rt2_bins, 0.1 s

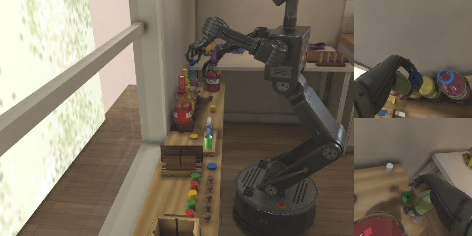R 600 -288 61, -1 17 -98, 86 -50 -9, 65, tips 15 7 124, 24 87 125, 6 87 125, -10 40 66, -21 40 59. L 535 82 282, 14 13 -98, -75 -64 -19, 35, tips 15 -20 124, 24 -70 125, 6 -71 126, -10 -44 56, -22 -42 51. Base. Camera -291 1777 825, 44 -79 -44, -88 -47 -4

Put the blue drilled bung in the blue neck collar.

0 128 128 128 128 128 128 82 128 128 128 128 128 128 128 128 128 128 128 128 128 128 128 139 116 122 130 126 128 200 128 128 128 128 128 128 128 128 128 128 128 128 128 128 128 128 128 128
